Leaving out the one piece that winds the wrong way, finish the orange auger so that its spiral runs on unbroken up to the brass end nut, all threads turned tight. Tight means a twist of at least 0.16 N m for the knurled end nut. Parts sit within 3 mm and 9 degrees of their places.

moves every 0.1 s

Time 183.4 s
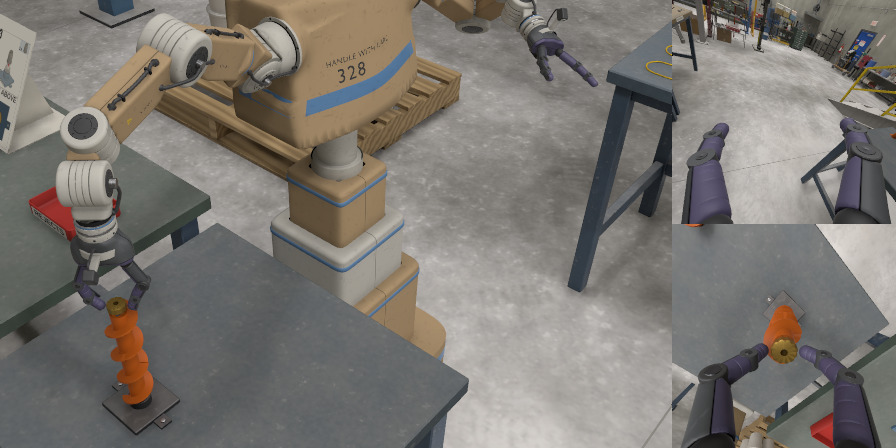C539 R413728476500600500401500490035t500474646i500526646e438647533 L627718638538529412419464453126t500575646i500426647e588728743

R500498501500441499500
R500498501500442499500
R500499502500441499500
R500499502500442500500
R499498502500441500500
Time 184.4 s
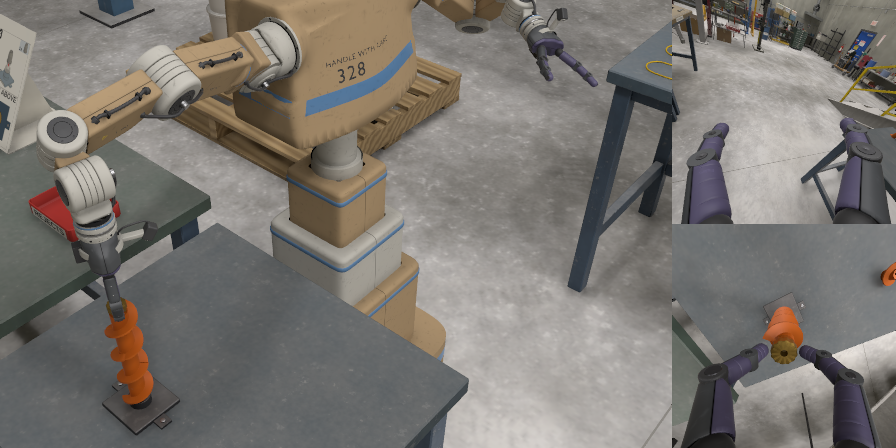C539 R413728476500600500537500407035t500474646i500526646e433658529 L627718638538529412419464453126t500575646i500426647e588728743

hold
hold
R500499502500502500500t500505500i500495500
R500499501500504500500
R500498501500512500500
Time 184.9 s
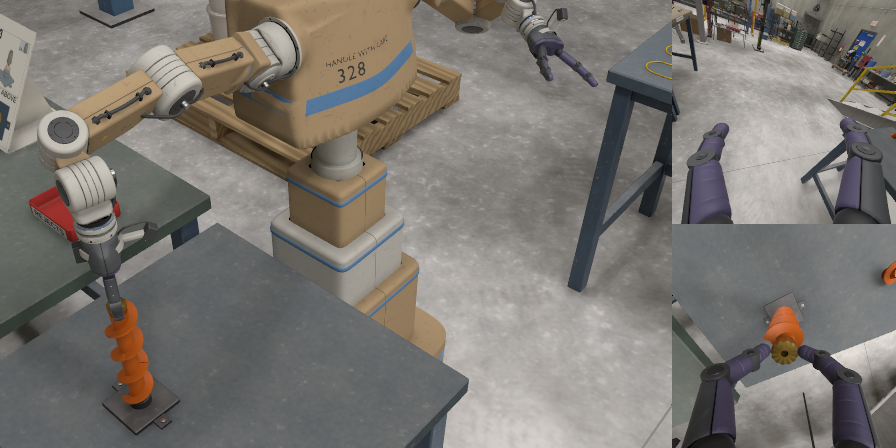C539 R413728476500600500535500406030t500477646i500523647e433658529 L627718638538529412419464453126t500575646i500426647e588728743

R500498502500522500500t500501500i500499500
R500498502500538500500t500509497i500486495
R500498501500551500500t500518493i500473489
R500498501500558500500t500524489i500465482
R500498501500560500500i500466483
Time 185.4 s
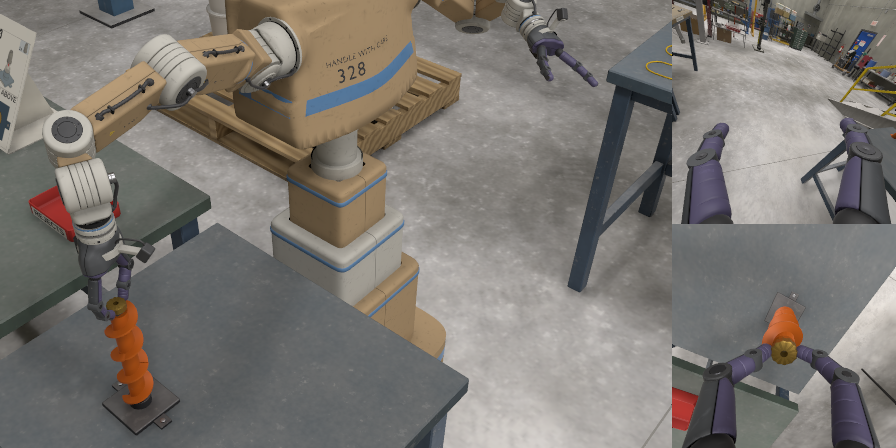C539 R413729476501600501472501404025t500479645i500521646e435653530 L627718638538529412419464453126t500575646i500426647e588728743

R500498502500558500500t500524489i500466483
R500497502500558501500
R500497502500560501500
R500497502500560500500
R500497502500560500500
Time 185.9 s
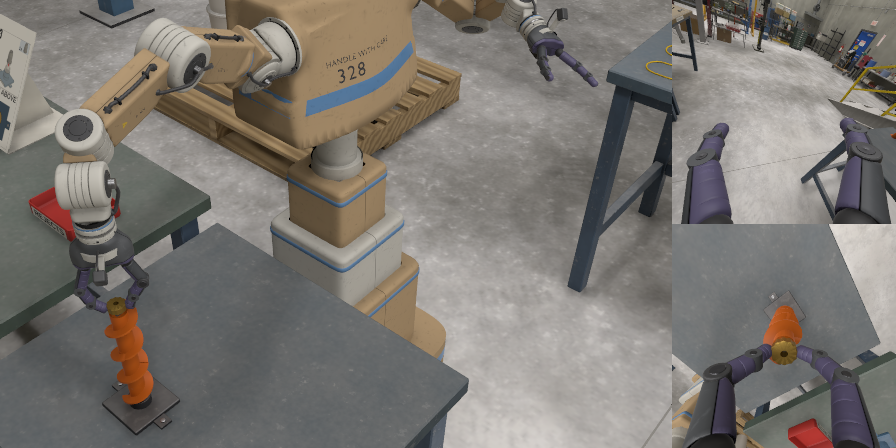C539 R413729476501600500400501492024t500479645i500520646e437647533 L627718638538529412419464453126t500575646i500426647e588728743

R500497502500559501500
R500497502500558501500
R500497502500560500500
R500497502500560500500
R500498502500560500500
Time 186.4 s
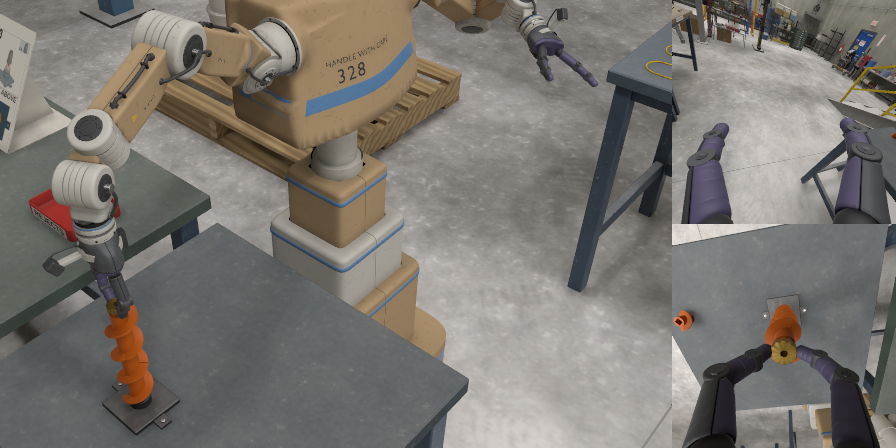C539 R413729476501600500447501585024t500479645i500520646e436644535 L627718638538529412419464453126t500575646i500426647e588728743

R500498502500560501500
R500497502500559500500
R500497502500558500500
R500498501500560500500
R500498501501560500500
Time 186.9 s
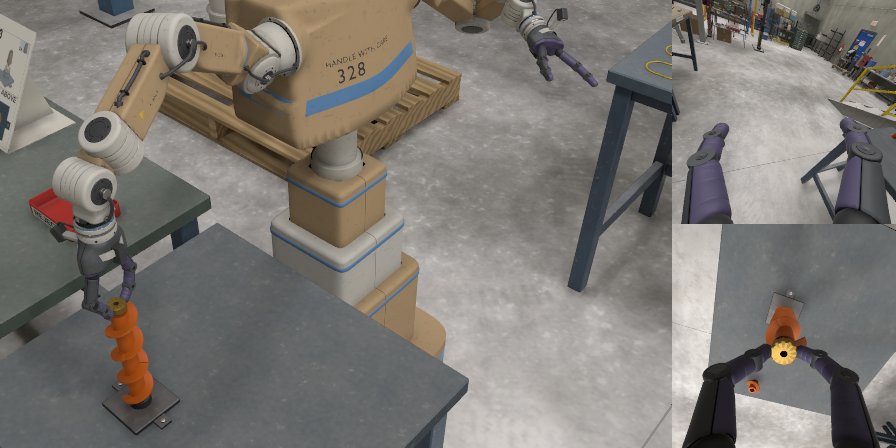C539 R413729476501600499552500585024t500479645i500520646e433644536 L627718638538529412419464453126t500575646i500426647e588728743

R500497502501559500500
R500498502500559500500
R500498502500559500500
R500497502500559500500
R500497501501560500500
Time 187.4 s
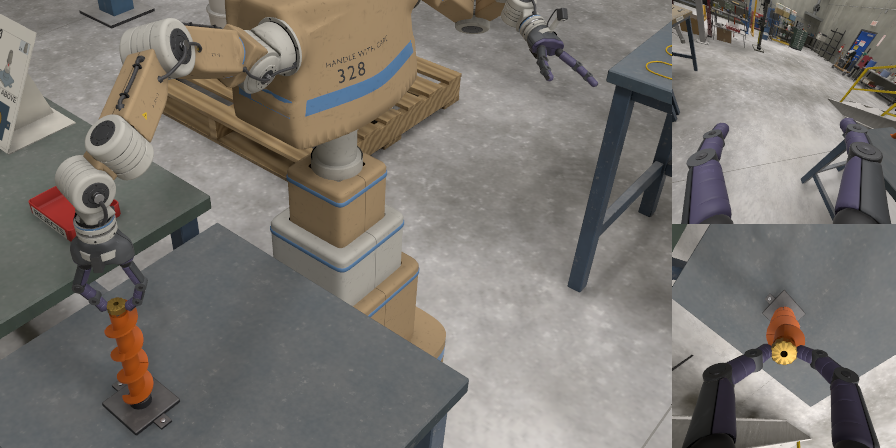C539 R413729476500600499600500493024t500479645i500520646e431648535 L627718638538529412419464453126t500575646i500426647e588728743

R500498501501559500500
R500498502500555500500t500518493i500474489
R500497502500534500500t500506498i500490497
R500497502500510500500t500499500i500501500
R500498502500491500500t500497500i500503500
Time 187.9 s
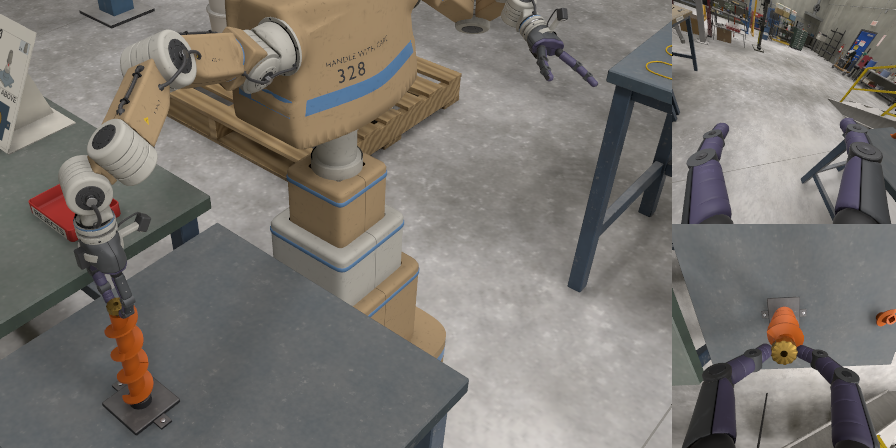C539 R413729476500600500570500428027t500478646i500522646e431652533 L627718638538529412419464453126t500575646i500426647e588728743

R500498502500478500500t500497500i500503500
R500498502500461500500
R500498501499448500500
R500498501499441500500t500499500i500501500
R500498502500440500500t500499500i500502500
